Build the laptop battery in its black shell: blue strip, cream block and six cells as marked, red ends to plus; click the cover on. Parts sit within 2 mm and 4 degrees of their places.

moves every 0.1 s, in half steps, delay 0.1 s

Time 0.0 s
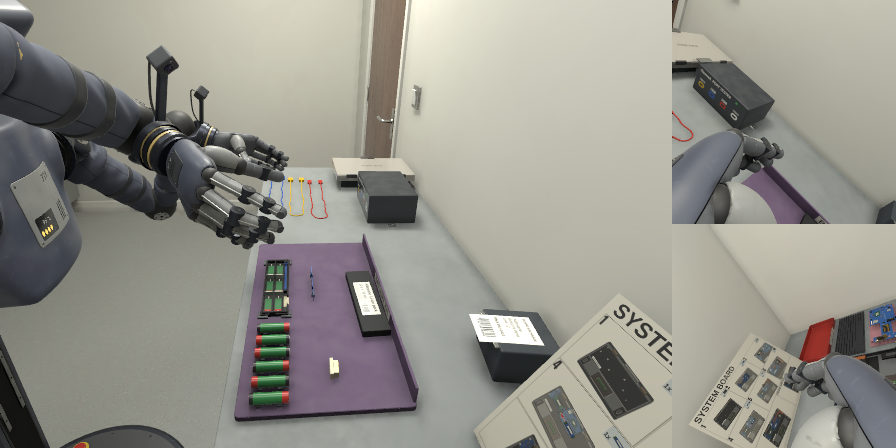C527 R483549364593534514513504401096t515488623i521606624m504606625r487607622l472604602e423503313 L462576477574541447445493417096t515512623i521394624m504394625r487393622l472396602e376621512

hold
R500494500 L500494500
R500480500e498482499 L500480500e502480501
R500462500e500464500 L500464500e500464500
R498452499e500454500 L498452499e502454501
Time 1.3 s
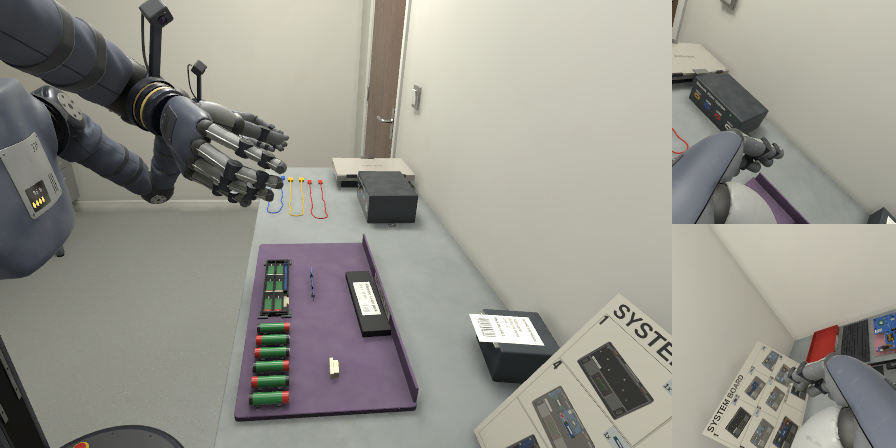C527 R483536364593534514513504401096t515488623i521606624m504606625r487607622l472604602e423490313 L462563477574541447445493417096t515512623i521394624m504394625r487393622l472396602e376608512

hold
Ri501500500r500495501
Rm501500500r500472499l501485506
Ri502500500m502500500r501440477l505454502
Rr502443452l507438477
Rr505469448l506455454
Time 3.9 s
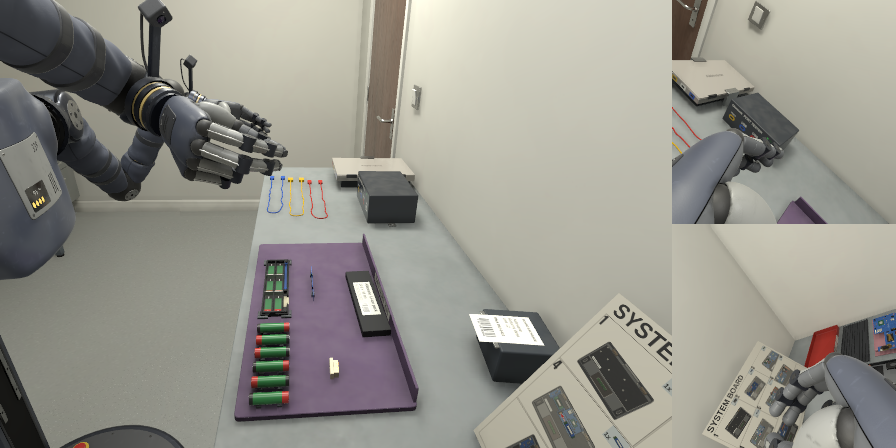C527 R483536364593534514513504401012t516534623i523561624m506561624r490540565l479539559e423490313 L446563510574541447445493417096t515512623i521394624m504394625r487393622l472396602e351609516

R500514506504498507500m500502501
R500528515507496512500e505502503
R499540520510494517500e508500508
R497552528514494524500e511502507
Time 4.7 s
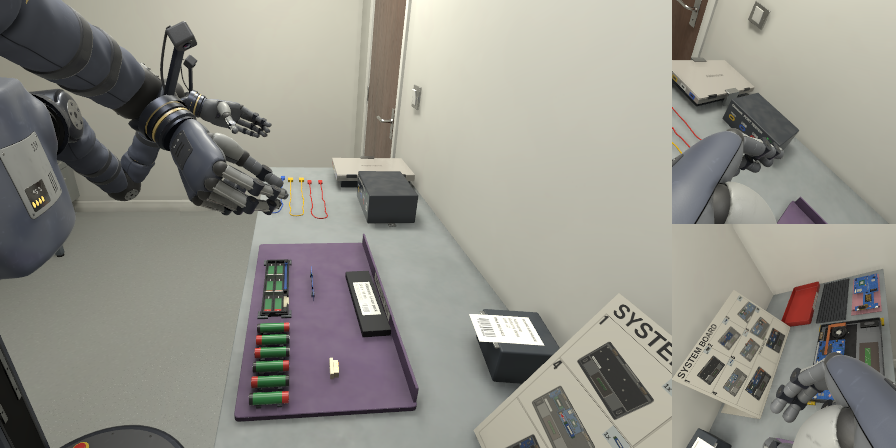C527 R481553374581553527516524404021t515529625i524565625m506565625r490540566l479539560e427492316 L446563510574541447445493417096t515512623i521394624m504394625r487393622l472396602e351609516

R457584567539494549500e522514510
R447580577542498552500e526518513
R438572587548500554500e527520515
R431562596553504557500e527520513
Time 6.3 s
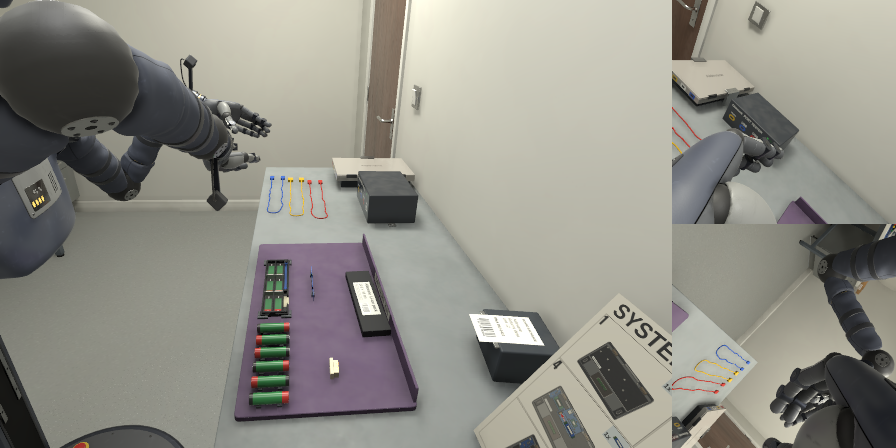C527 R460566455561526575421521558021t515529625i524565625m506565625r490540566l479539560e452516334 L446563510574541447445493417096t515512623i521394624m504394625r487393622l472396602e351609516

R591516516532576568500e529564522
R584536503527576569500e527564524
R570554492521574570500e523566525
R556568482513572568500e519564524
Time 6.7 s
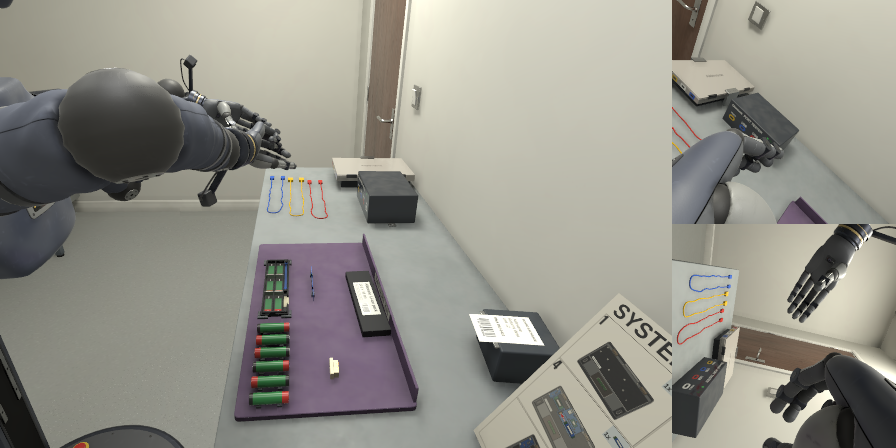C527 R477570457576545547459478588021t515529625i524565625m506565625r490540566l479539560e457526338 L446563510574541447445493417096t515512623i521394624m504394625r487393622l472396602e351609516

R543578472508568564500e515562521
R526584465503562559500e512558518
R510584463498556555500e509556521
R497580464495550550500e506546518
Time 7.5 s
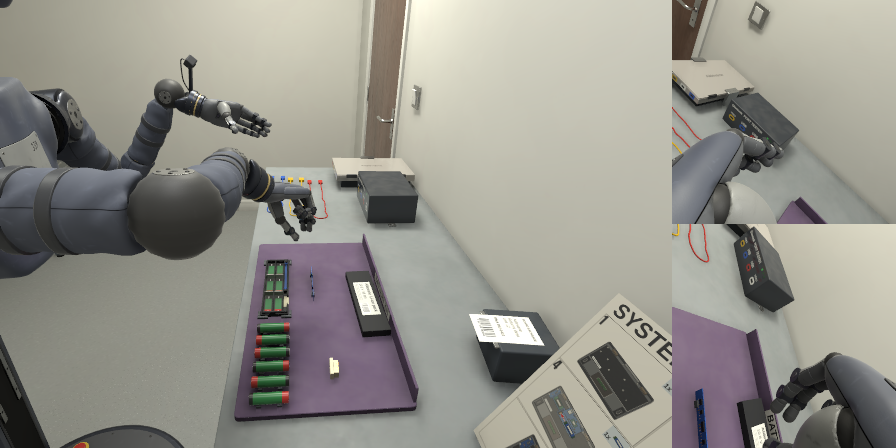C527 R483604442534594495559483579021t515529625i524565625m506565625r490540566l479539560e461549345 L446563510574541447445493417096t515512623i521394624m504394625r487393622l472396602e350609516

R481534478492520523500e500518508
R485522486493514517500e500510508
R491510494496506509500e499510502
R497504497e499508502
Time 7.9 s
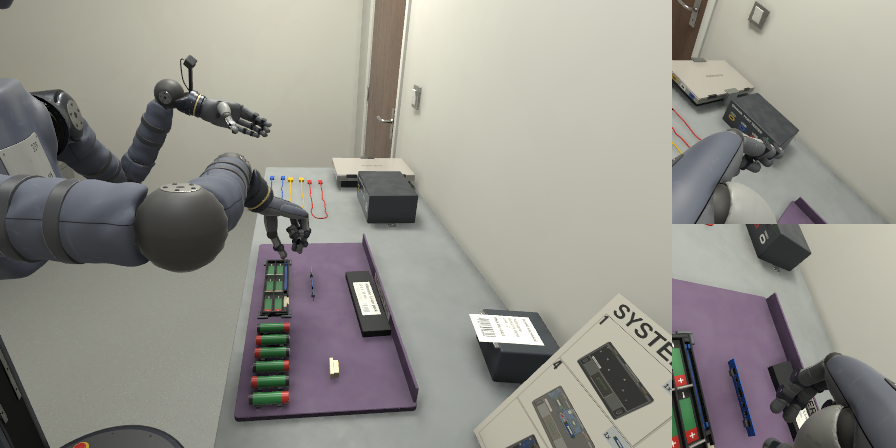C527 R478612437515598485573499569021t515529625i524565625m506565625r490540566l479539560e461554347 L446563510574541447445493417096t515512623i521394624m504394625r487393622l472396602e351609516

Re500500500
hold
hold
R512518509506520502500
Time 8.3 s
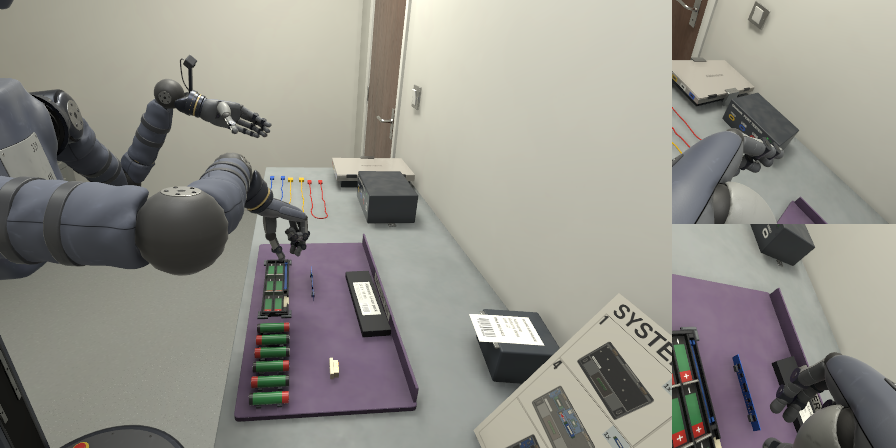C527 R478612437514598485573500569021t515529625i524565625m506565625r490540566l479539560e461554347 L446563510574541447445493417096t515512623i521394624m504394625r487393622l472396602e351609516

R530536518514544504500
R547556527522564504500
R554564531527574501500e487560557
R545558526523564500500e486550554
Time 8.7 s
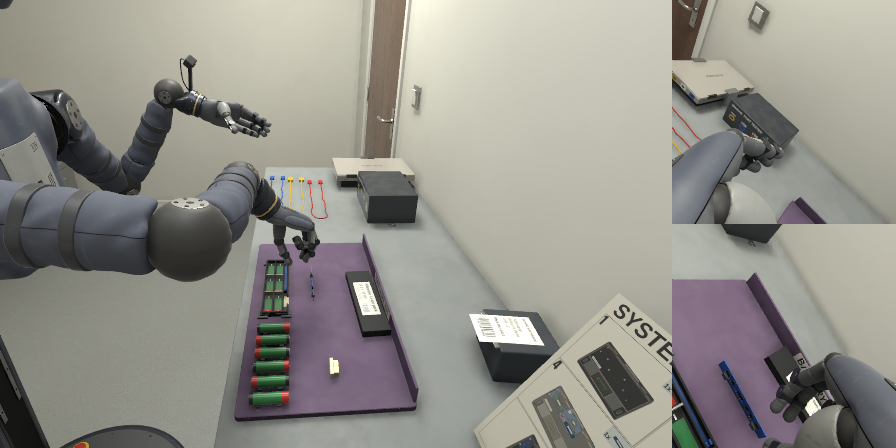C527 R484619440509599491589497546021t515529625i524565625m506565625r490540566l479539560e460561353 L446563510574541447445493417096t515512623i521394624m504394625r487393622l472396602e351609516

R532540519517546498500
R516520508509524496500
R506504502503508497500
R501500498
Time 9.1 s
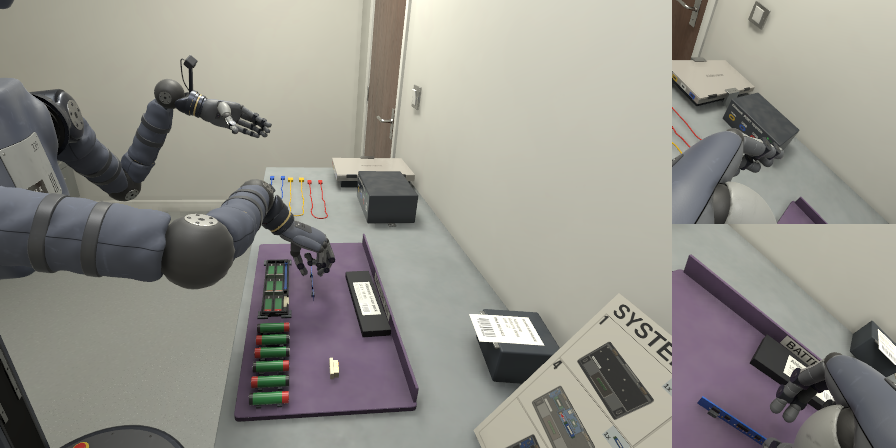C527 R491628445508600501599492511021t515529625i524565625m506565625r490540566l479539560e458569361 L446563510574541447445493417096t515512623i521394624m504394625r487393622l472396602e351609516

hold
hold
hold
R500508500
R500518500
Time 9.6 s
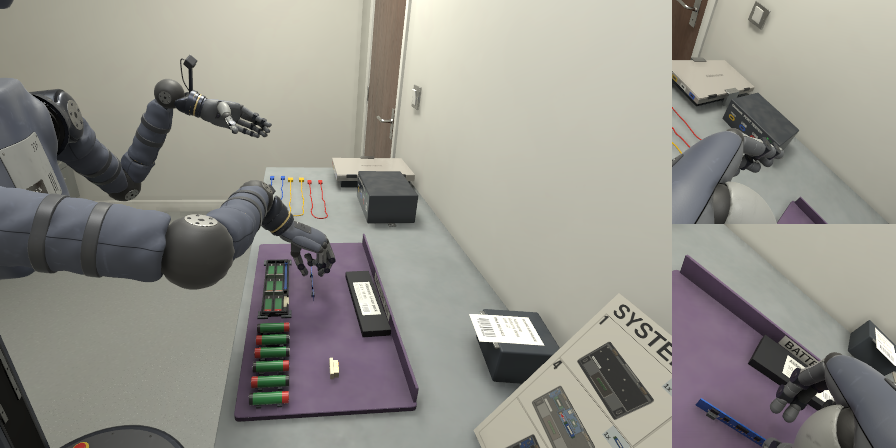C527 R491629445508600501599492511021t515529625i524565625m506565625r490540566l479539560e458570361 L446563510574541447445493417096t515512623i521394624m504394625r487393622l472396602e351609516

R498528501
R498532501t500505500i500497500m500496500
R498532501499500502500t500506500i500496500m500495500
R500524500t500506500i500496500m500495500
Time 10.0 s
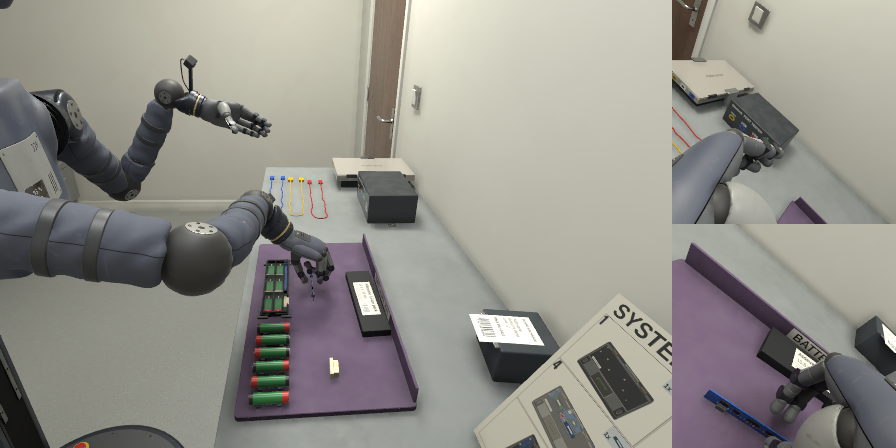C527 R491635445508600500599492511017t515531625i524563625m506563625r490540566l479539560e457572362 L446563510574541447445493417096t515512623i521394624m504394625r487393622l472396602e351609516

R500512500t500505500i500496500m500495500
Rt500505500i500496500m500495500
Rt500505500i500496500m500495500
Rt500505500i500496500m500495500
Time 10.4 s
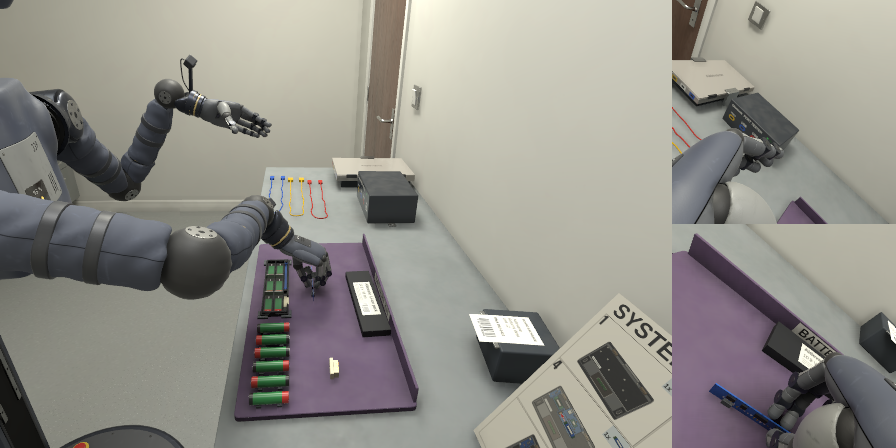C527 R491637445507600500599493511003t515539625i524558625m506556625r490540566l479539560e456574363 L446563510574541447445493417096t515512623i521394624m504394625r487393622l472396602e351609516

Rt500505500i500496500m500495500
Rt500501499i500495500m500500499
Ri500495500
Rt501507498i499499499m500496498r500500499l500500499
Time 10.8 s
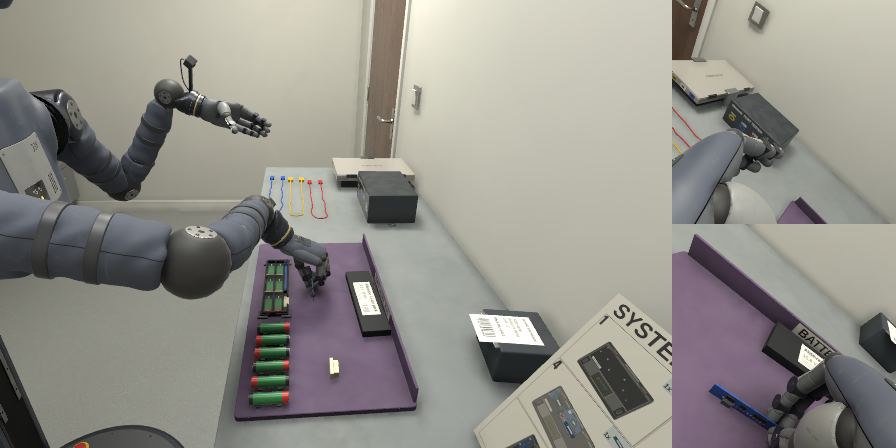C527 R491637445508600500599492511000t515539625i524554626m506555626r490540566l479539560e456574363 L446563510574541447445493417096t515512623i521394624m504394625r487393622l472396602e351609516

Rt501511497i499498498m500494498r500500497l501500497
hold
Rr500500497l501500497
R501494498r500500497l500500497
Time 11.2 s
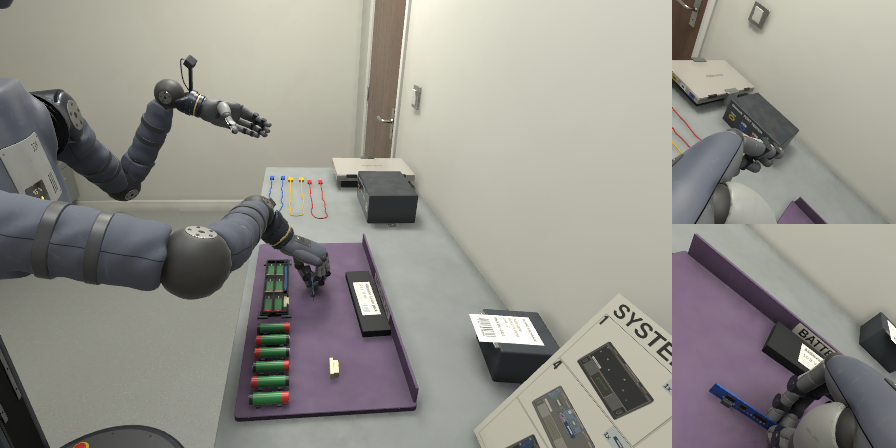C527 R491637445507600500599493511000t515540625i524554625m507554625r490540563l479539557e456574363 L446563510574541447445493417096t515512623i521394624m504394625r487393622l472396602e351609516

R500486500r500500497
R500478500e505482497
R500474500m499494498r500501498l500501498
R500476500
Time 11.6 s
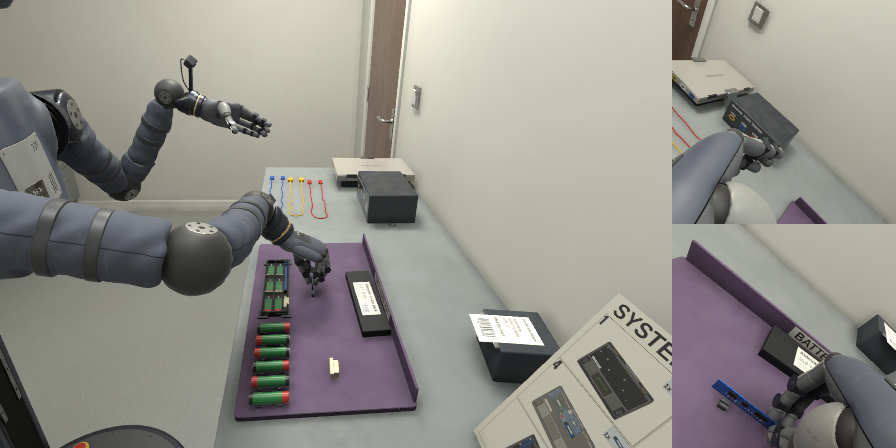C527 R491634445508600500599492511000t515541625i524555625m507554626r491540560l479539555e457572362 L446563510574541447445493417096t515512623i521394624m504394625r487393622l472396602e351609516

R496482501
R481490508r499501498l500501499
R462498517
R441502526
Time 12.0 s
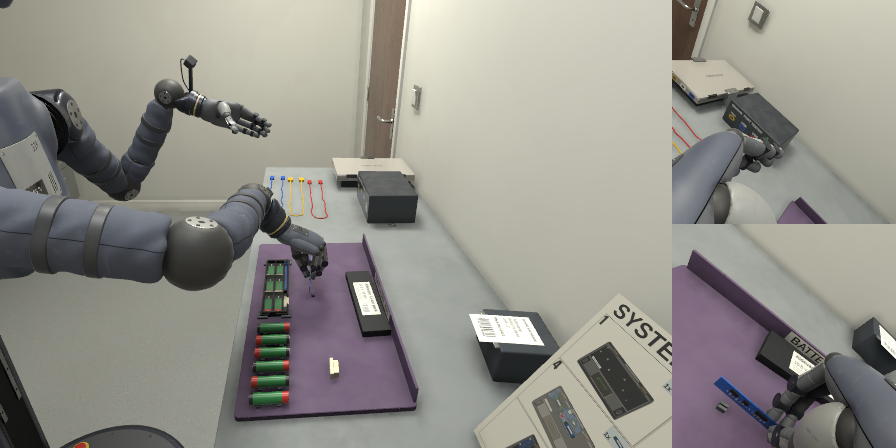C527 R487631447507600500599493511000t515540625i524555625m506553626r490541558l478541553e457571364 L446563510574541447445493417096t515512623i521394624m504394625r487393622l472396602e351609516

R432504530
R439504527e490508530
R458504518e494502523
R480502507
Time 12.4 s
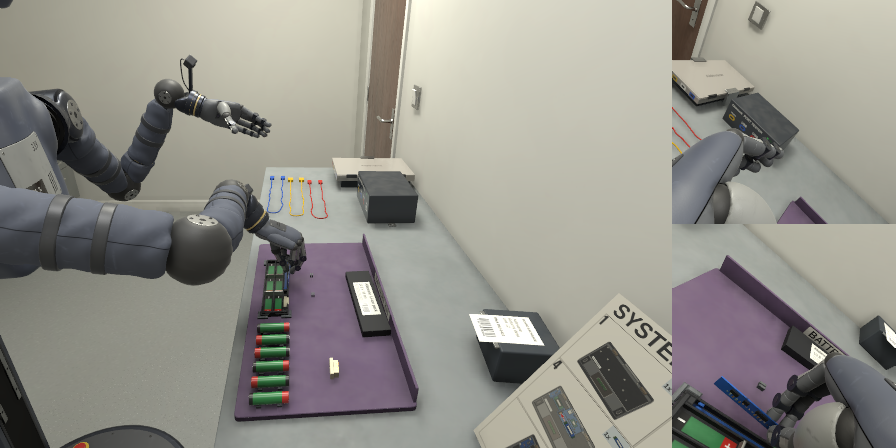C527 R475631452508600500599492511000t515540625i524555625m506553626r490541558l478541552e455573368 L446563510574541447445493417096t515512623i521394624m504394625r487393622l472396602e351609516

hold
hold
hold
hold
R502504501504492501500
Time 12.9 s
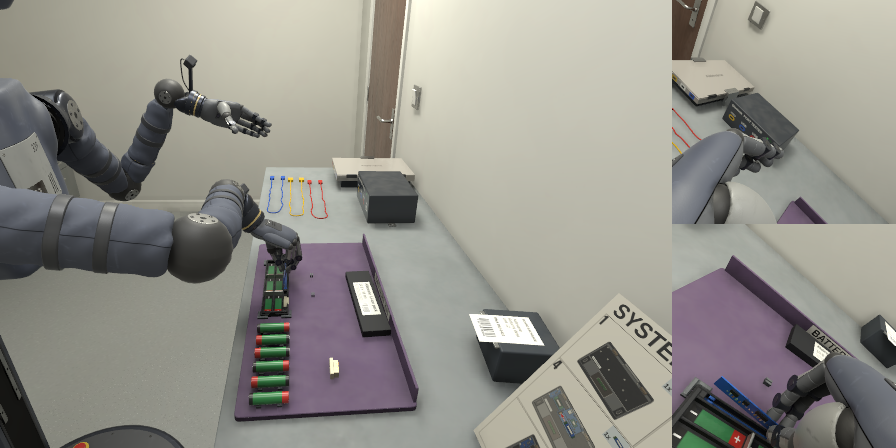C527 R474632453508600500599492511000t515540625i524555625m506553626r490541558l478541552e455573370 L446563510574541447445493417096t515512623i521394624m504394625r487393622l472396602e351609517

R502506499506486502500
R503508497508482502500t500508498m499494497r500501500
R503508497508484500500
R501508498507490498500
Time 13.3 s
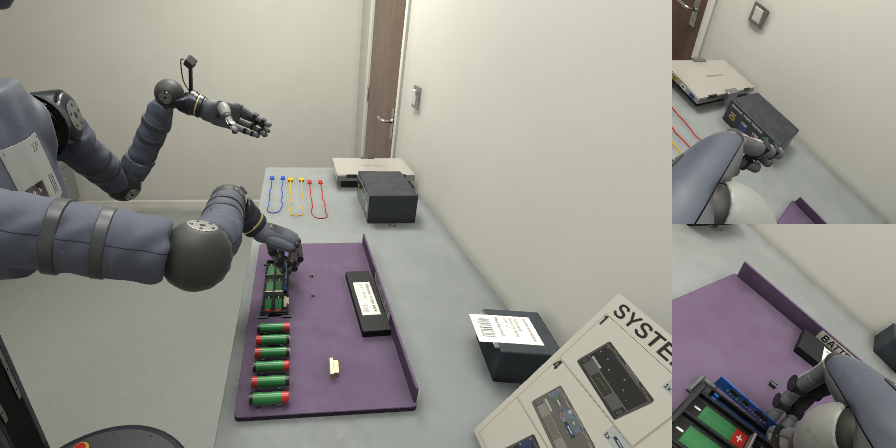C527 R474633452506600505598493520000t515540625i524555625m506553626r490542558l478541552e456573366 L446563510574541447445493417096t515512623i521394624m504394625r487393622l472396602e351609516

R498508501505496495500
R496508501504502493500
R494504498502506494500
R492502498501506498500
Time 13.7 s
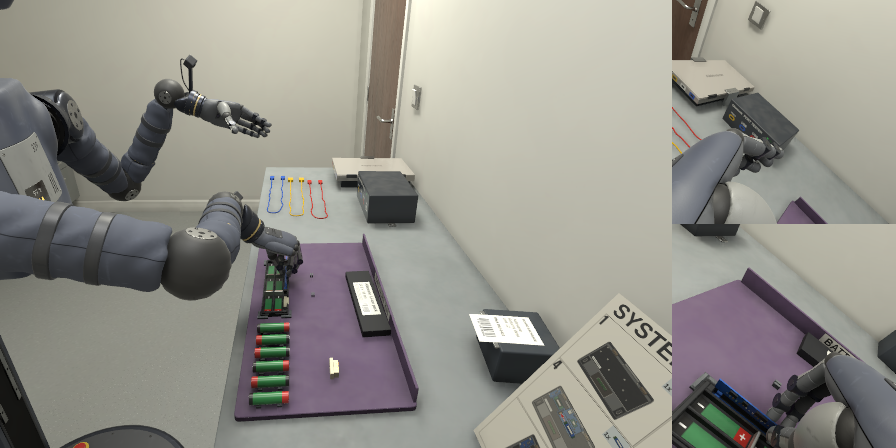C527 R474635453511599509597488521000t515540625i524555625m506552625r490542558l478541552e456575364 L446563510574541447445493417096t515512623i521394624m504394625r487393622l472396602e351609516

R492502498501506498500
hold
R498500499500502500500
R503502497498500501500
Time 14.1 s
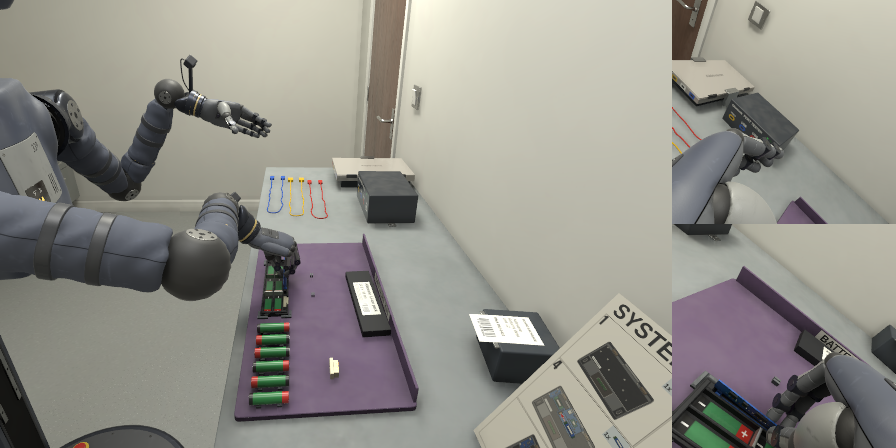C527 R473635452512599509597487518000t515540625i524555625m506552625r490542558l478541552e455576364 L446563510574541447445493417096t515512623i521394624m504394625r487393622l472396602e351609516

R507502496496498501500
R508502494494498498500
R503500495492500498500
R502502499490500499500
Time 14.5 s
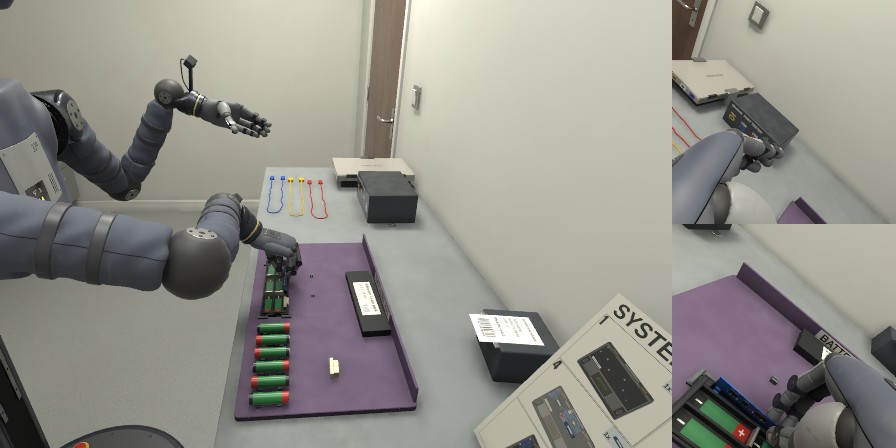C527 R474635452512599505597488520000t515540625i524555625m506552625r490542558l478541552e455575365 L446563510574541447445493417096t515512623i521394624m504394625r487393622l472396602e351609516

R502502501490500499500e500486516
R500502500492496498500
R498502499496492499500
R496502499498492499500
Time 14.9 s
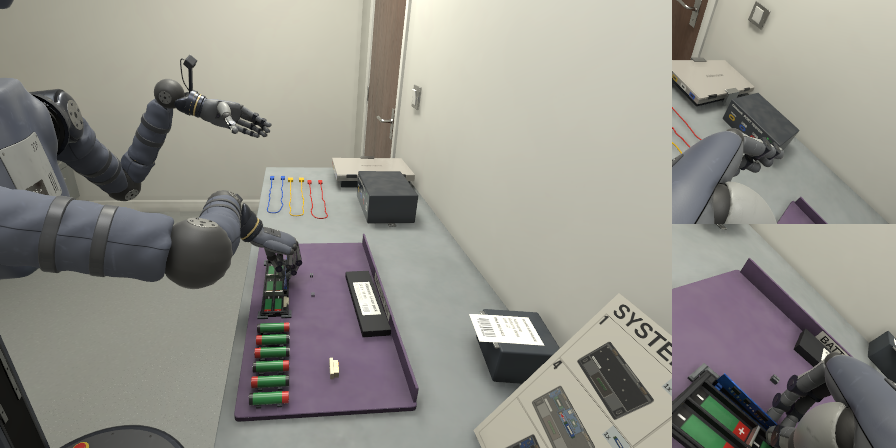C527 R474636452512599500596488523000t515540625i524555625m506552625r490542558l478541552e456573367 L446563510574541447445493417096t515512623i521394624m504394625r487393622l472396602e351609516

R497500497498492501500
R499500498497494505500
R502500501497498512500t499509497
R506502502496504514500
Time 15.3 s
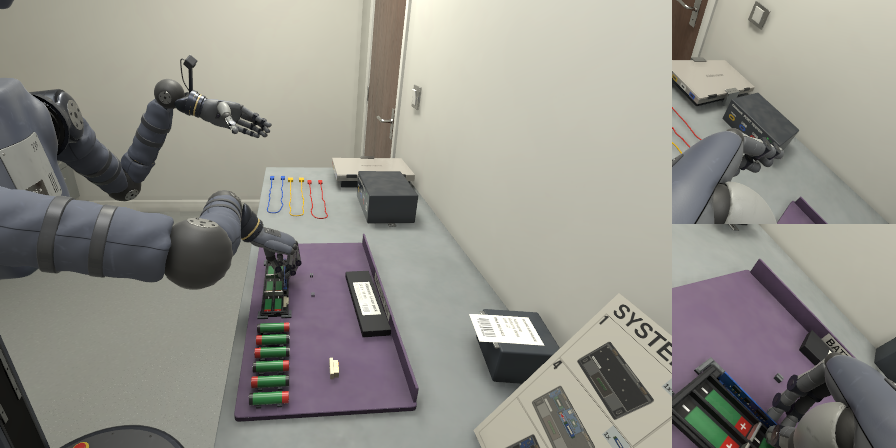C527 R473636452508600498596493527000t515540625i524555625m506552625r490542558l478541552e456573366 L446563510574541447445493417096t515512623i521394624m504394625r487393622l472396602e351609516

R508502502496510514500
R506500502497510505500
R504502501498508499500
R500504500503502497500
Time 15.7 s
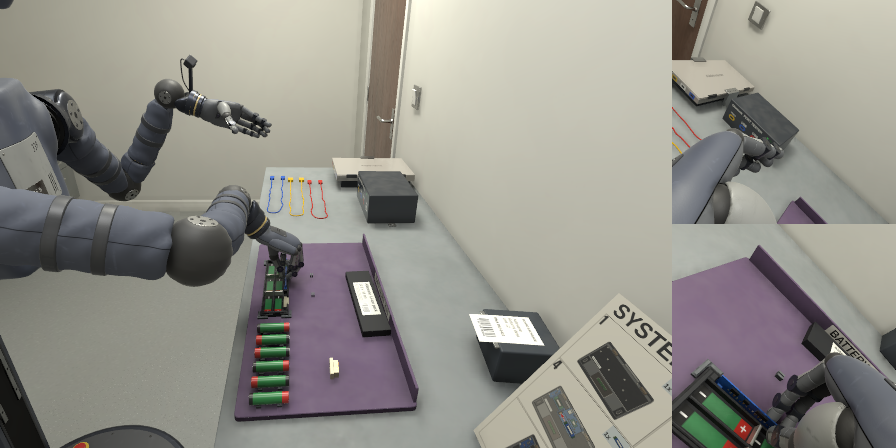C527 R474636452503600496598498522000t515540625i524555625m506552625r490542558l478541552e455573368 L446563510574541447445493417096t515512623i521394624m504394625r487393622l472396602e351609516

R498504499508498500500
R499504498
R501504498504498501500
hold
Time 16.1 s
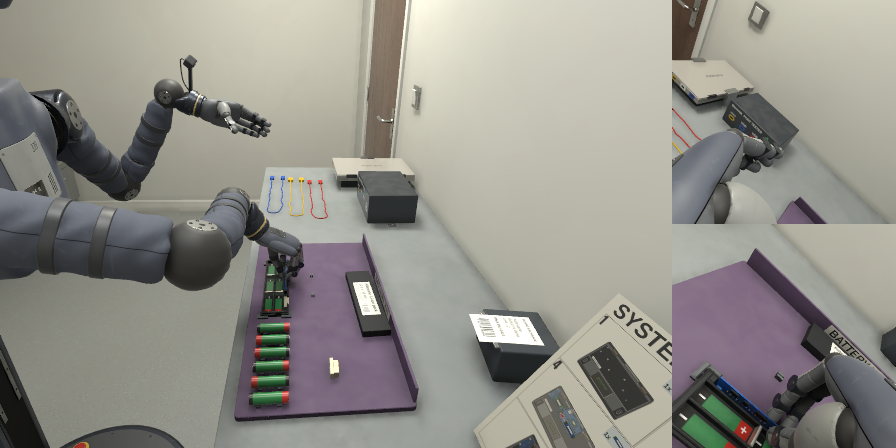C527 R474636452503600499597497522000t515539625i524554625m506552625r490542558l478541552e455574367 L446563510574541447445493417096t515512623i521394624m504394625r487393622l472396602e351609516

R498504499500500500500t499509497m500497499
hold
hold
R500504500
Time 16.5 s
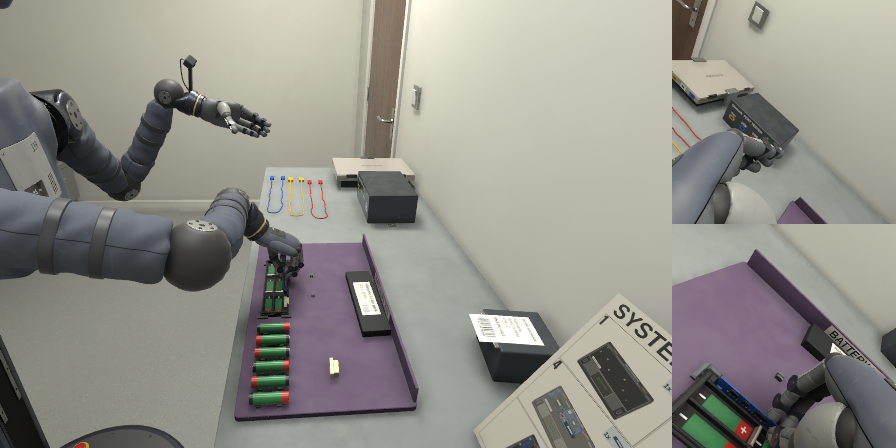C527 R474636452504600499597497522000t515539625i524554625m506552625r490542558l478541552e455574367 L446563510574541447445493417096t515512623i521394624m504394625r487393622l472396602e351609516

Rt499507498i499498500m500497499
R502506501t500502500i500499500m500499500
Rt500499500i500501500m500501500
R500504500t500499499i500503499m500503500
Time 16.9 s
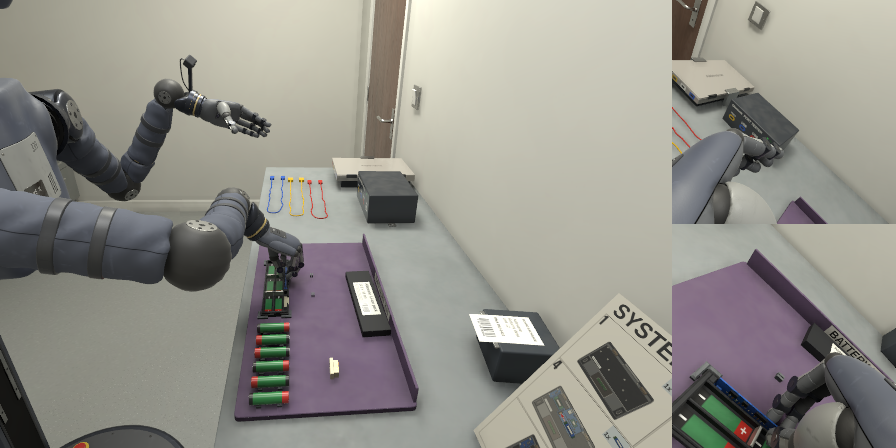C527 R475636452504600499597497522000t515537626i524554625m506551624r490542558l478541552e455574367 L446563510574541447445493417096t515512623i521394624m504394625r487393622l472396602e351609516

Rt500498500i500504500m500505501
Rt500496500i500505500m500506501
Rt500490499i500508500m500513501r500498503l500499502
Rt500493499i500505500m500512501r500497504l501498503
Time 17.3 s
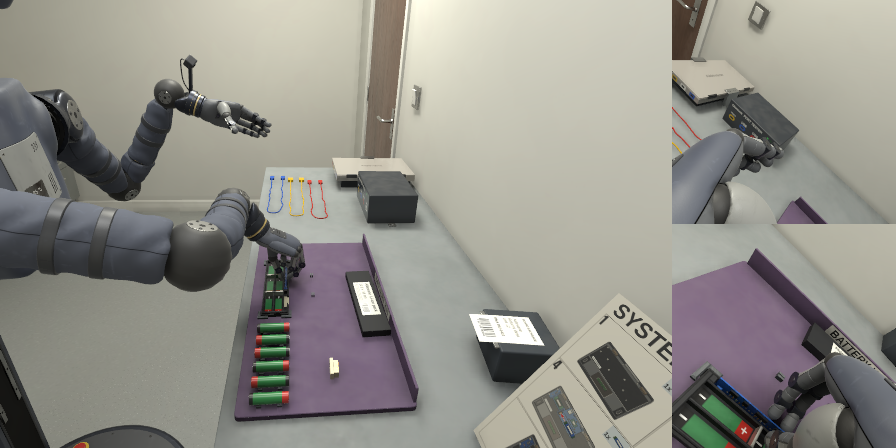C527 R475637452503600499597497522008t515534626i524559625m506556625r490542558l478541553e455574367 L446563510574541447445493417096t515512623i521394624m504394625r487393622l472396602e351609516

Rt500496499m500506500r500499506l500499505
Rm501500501
Rt500501500r500501503l500500503
Rm500499500r500500502
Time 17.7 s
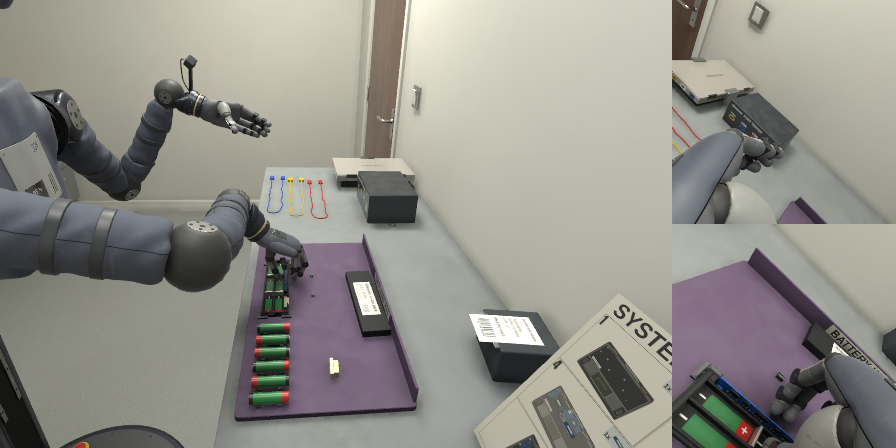C527 R475637452503600500597497522019t515529624i524563625m507564626r490541565l478539558e455574367 L446563510574541447445493417096t515512623i521394624m504394625r487393622l472396602e351609516

Rl501500501
Rr500500501l501500501
hold
R500492500
R500484500
R501472498498496499500
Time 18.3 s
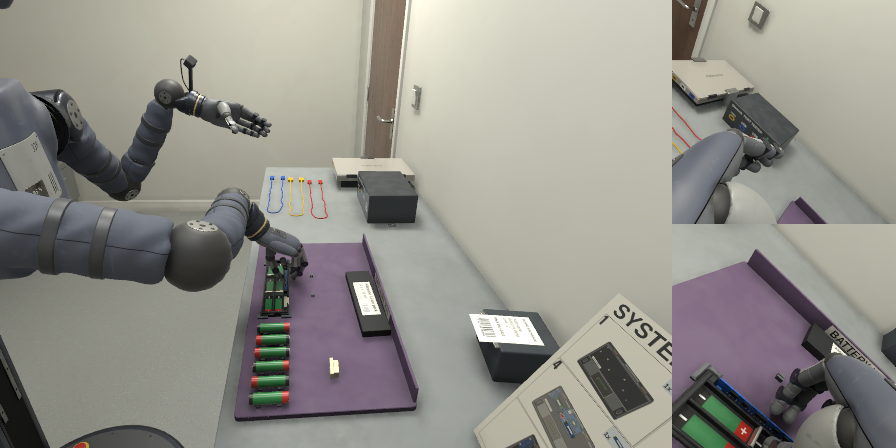C527 R475635452503600500597497522019t515530625i524563625m506564625r490540566l479539559e456574367 L446563510574541447445493417096t515512623i521394624m504394625r487393622l472396602e351609516

R499466496494488498500
R500464485483466495500e515456483
R498466475471442490500e518446472
R499468465467426483500e518438461
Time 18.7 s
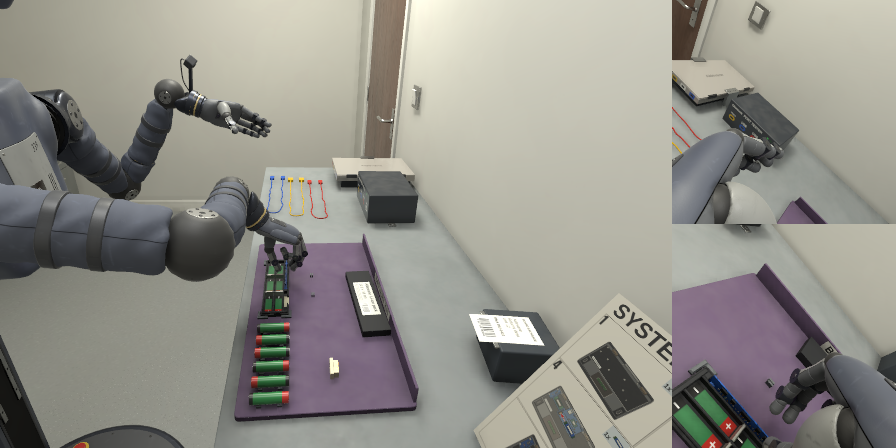C527 R475629450507599491592497539019t515530625i524563625m506564625r490540566l479539559e457569365 L446563510574541447445493417096t515512623i521394624m504394625r487393622l472396602e351609516

R497472464468422479500
R498476468474436481500
R497484479483456485500
R499492489491476494500
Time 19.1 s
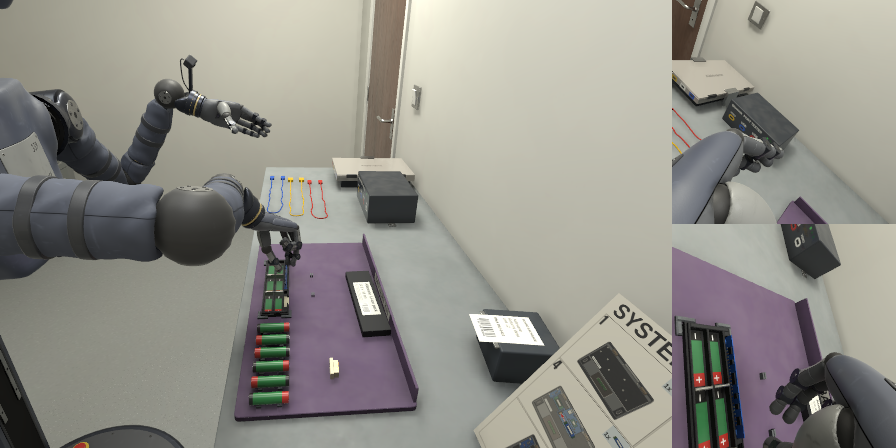C527 R475623442528594479561499579019t515530625i524563625m506564625r490540566l479539559e460557356 L446563510574541447445493417096t515512623i521394624m504394625r487393622l472396602e351609516

hold
R500498500500500500500
hold
hold
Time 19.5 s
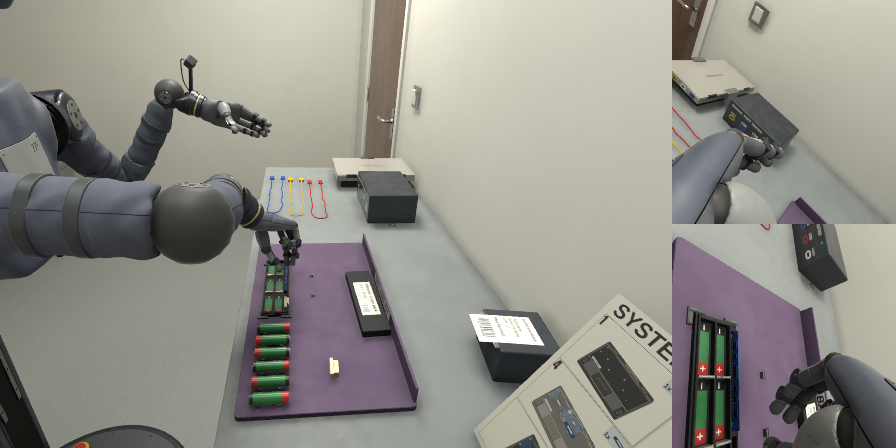C527 R475622442531593479556500583019t515530625i524563625m506564625r490540566l479539559e461555354 L446563510574541447445493417096t515512623i521394624m504394625r487393622l472396602e351609516

hold
Rt500499500i500502501
Rt500490502i499513503m500492494
Rt500475502i497527502m499482477
R500500500t500465499i496534499m500483462
Rt500469497i493528496m500492462
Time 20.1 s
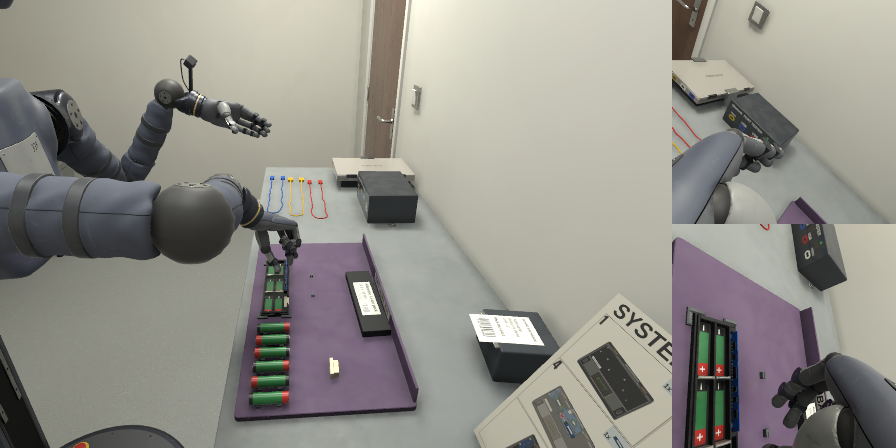C527 R475622442531593479556500583032t515519627i523578628m506553616r490540566l479539559e461555354 L446563510574541447445493417096t515512623i521394624m504394625r487393622l472396602e351609516

Ri494515496m501497477
hold
Rm500499495
R500500500
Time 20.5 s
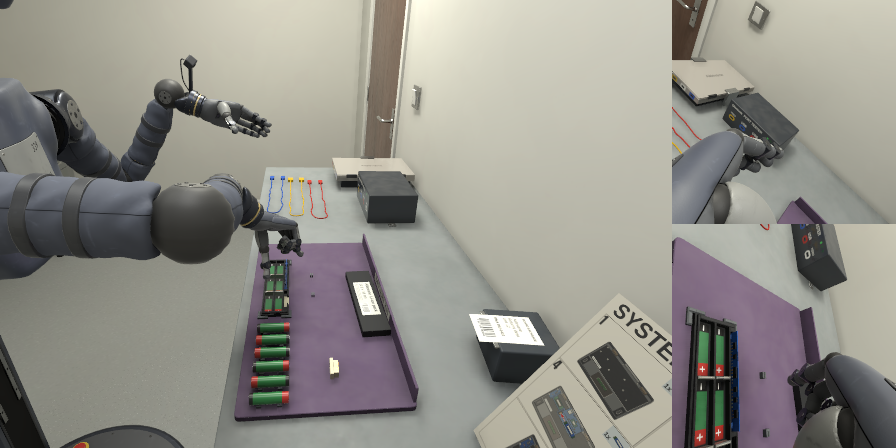C527 R475622442531593479556500583070t515489623i515605624m506543578r490540566l479539559e461555354 L446563510574541447445493417096t515512623i521394624m504394625r487393622l472396602e351609516

R501500498t500512501i500492501
R503500495500502500500t500517501i500488501
R507502487499506498500t500515501i500488501
R511502480499508498500t500513500i500492499
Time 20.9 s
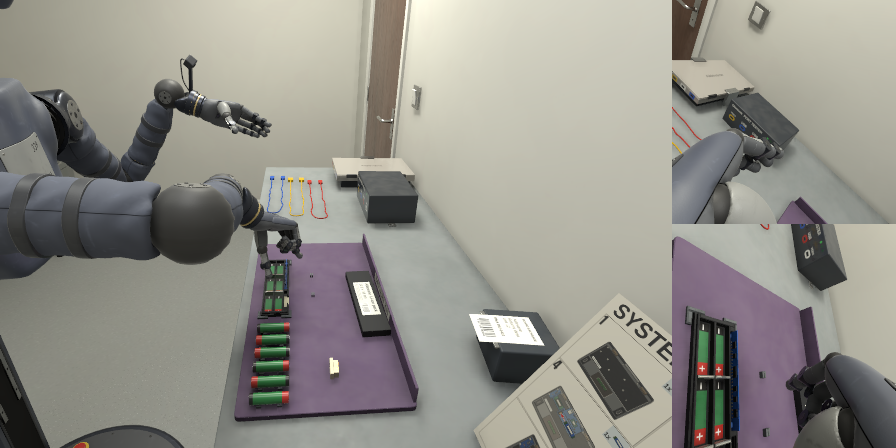C527 R475622441531593478557500582052t515502624i515594626m506543575r490540566l479539559e461555354 L446563510574541447445493417096t515512623i521394624m504394625r487393622l472396602e351609516

R514504471497512497500t500514500i500491499
R521504460495516495500t500514500i500489500
R525506453496518493500t500511500i500488500e501496480
R529506446496522493500t500502500i500488500e501494482
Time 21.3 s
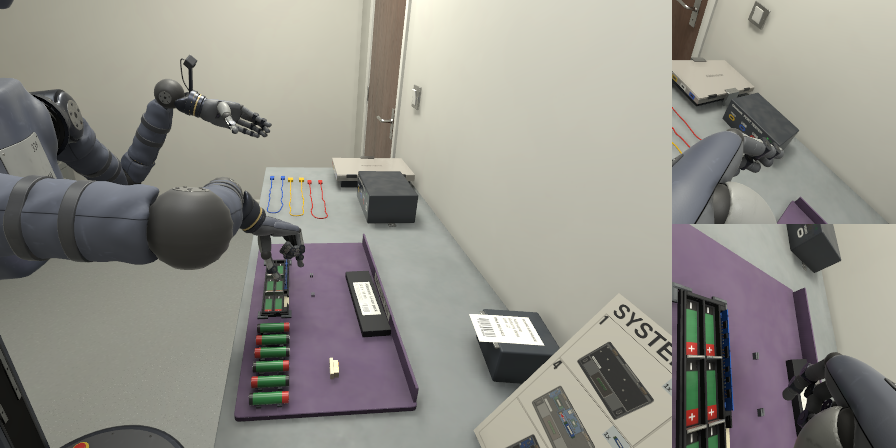C527 R479623434532591473564500576030t515518624i515582625m506543575r490540566l479539559e461555350 L446563510574541447445493417096t515512623i521394624m504394625r487393622l472396602e351609516

R532506440493524494500t500501500i500495500
R533506438491524494500t501501500i500495500
R535508439491526494500t501500500i500499500
R535508439491526494500t500503499i500494499m500500499r500500499l500500499
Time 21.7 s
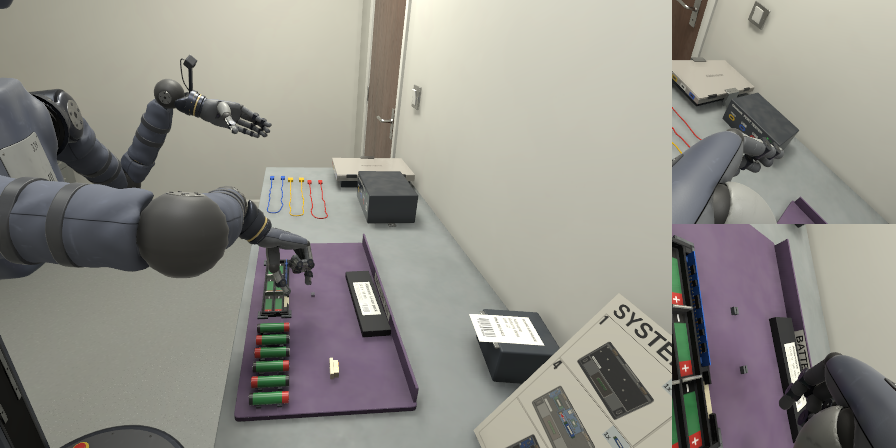C527 R486624420530588463577500564023t515521624i515573626m506543574r490540566l479539559e461555345 L446563510574541447445493417096t515512623i521394624m504394625r487393622l472396602e351609516

R535506437491526494500t500502500i500498500m501500500r500499500l500500501e500496485
R535506439491526494500t500503500i500497500m500500499r500499500l500500499
R535506439491526494500t500506499i500494499m500500497r500500497l500500498
R535508437491526496500t499500500i499500500m500501500r500501500l501500500
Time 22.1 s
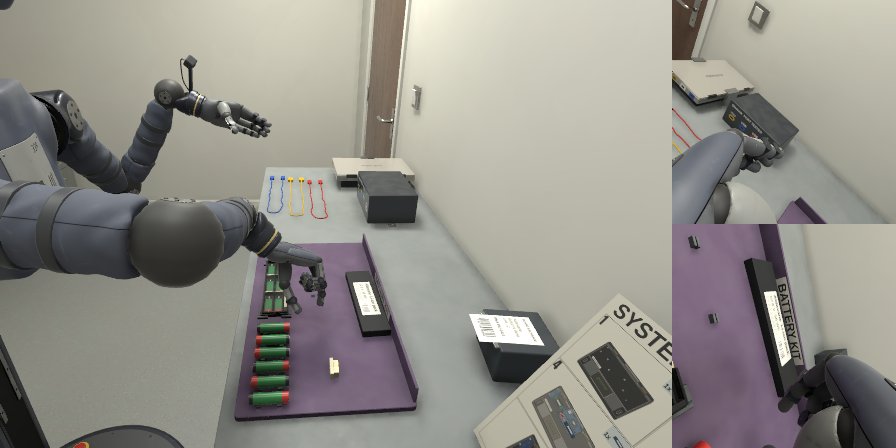C527 R493626407526584452588500548018t515523624i516570625m506543573r490540566l479539559e461556341 L446563510574541447445493417096t515512623i521394624m504394625r487393622l472396602e351609517

R535508439491524496500t500498500l500500501
R534506443491524496500m500500502r500500502e499500489
R531506446490522497500i500501500e500496494
R527506453492518498500
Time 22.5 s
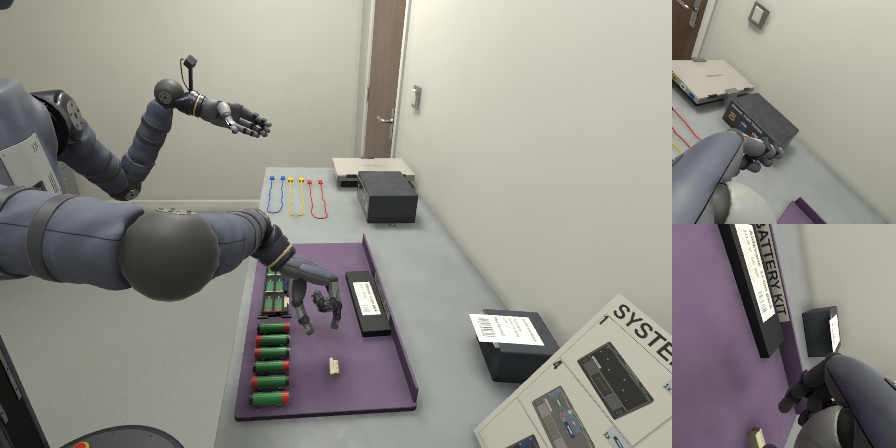C527 R500627393519580443595500531019t515523624i515571625m506543574r490540566l478539559e460556339 L446563510574541447445493417096t515512623i521394624m504394625r487393622l472396602e351609516

R520508464492514498500
R515508473494512498500
R511510480496508499500
R505512487498504499500
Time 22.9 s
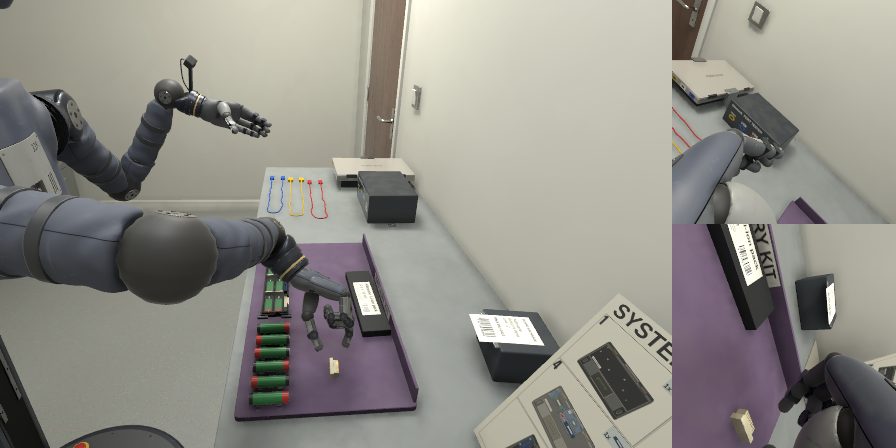C527 R504629386513577437598500521019t515523624i515571625m506543574r490540566l478539559e460557338 L446563510574541447445493417096t515512623i521394624m504394625r487393622l472396602e351609516

R502508494
R501504498
hold
hold
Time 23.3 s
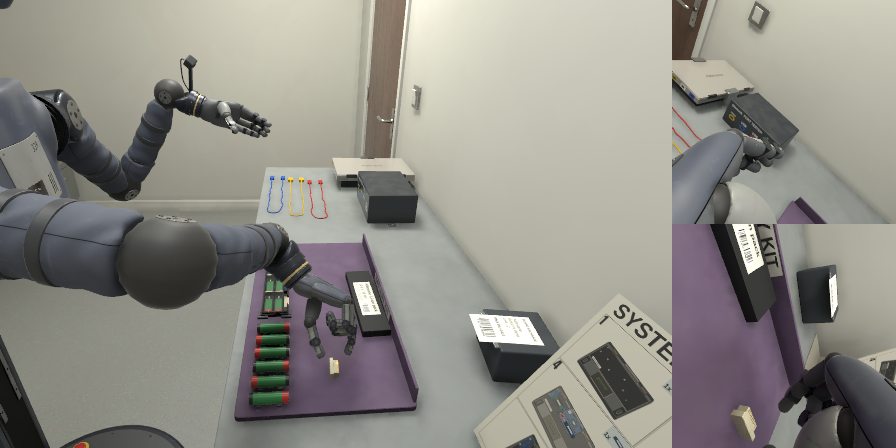C527 R504630384513577437598500520019t515523624i515571625m506543574r490540566l478539559e460558338 L446563510574541447445493417096t515512623i521394624m504394625r487393622l472396602e351609516

hold
R502508501500508500500
R502516501501516498500
R502526501501520498500
R502532499500518500500t500503500i500496500
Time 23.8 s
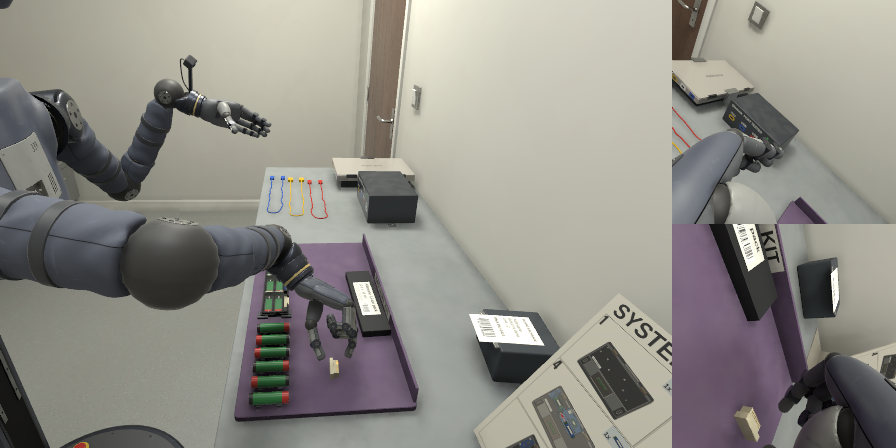C527 R504632384509577436599500514019t515523624i515571625m506543574r490540566l478539559e460560340 L446563510574541447445493417096t515512623i521394624m504394625r487393622l472396602e351609516

R502530499500510500500t500504500i500495500
R500522500i500495500
R500512500t500503500i500495500
Rt499503500i500495500
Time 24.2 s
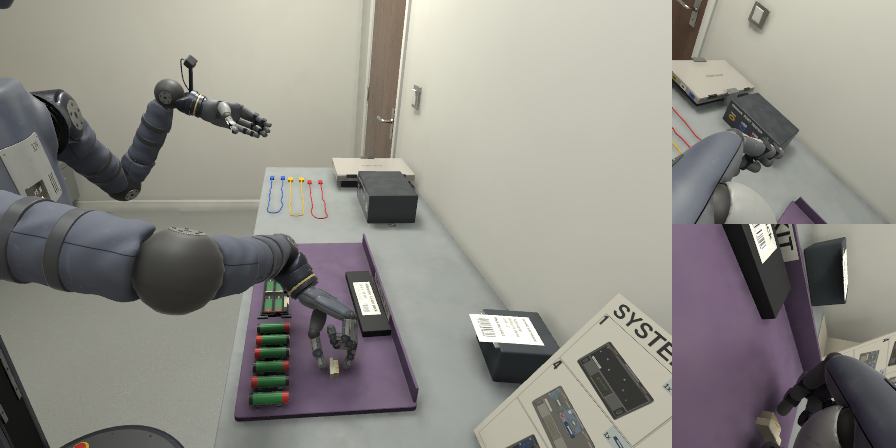C527 R505638384504577436600500506014t515526624i515567625m506543574r490540566l478539559e460564343 L446563510574541447445493417096t515512623i521394624m504394625r487393622l472396602e351609516

Ri500495500
Rt500503500i501495500
Rt500503500i500495500
Rt500504500i500495500
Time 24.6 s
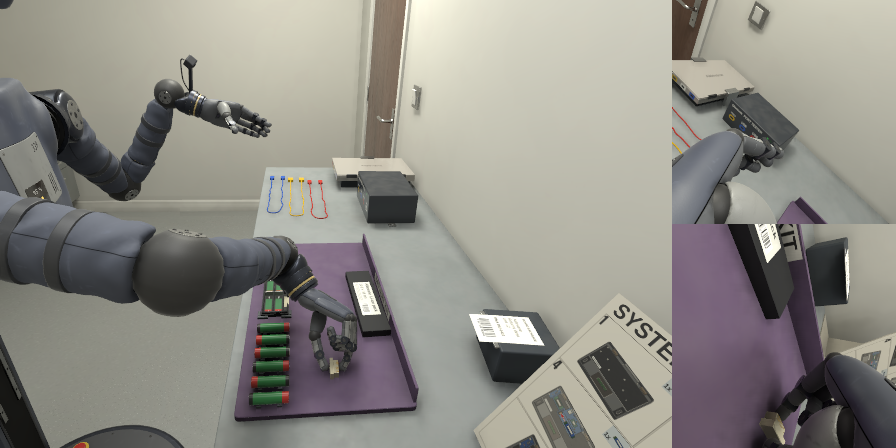C527 R505639384504577436600500506008t515529624i516561626m506543574r490540566l478539559e460565343 L446563510574541447445493417096t515512623i521394624m504394625r487393622l472396602e351609516

Rt500504500i500494500
Rt501502500i501496499
R500498500t501506498i501492497m500500498r500500498l501500498
R500488500t501511496i502489495m500500497r500500497
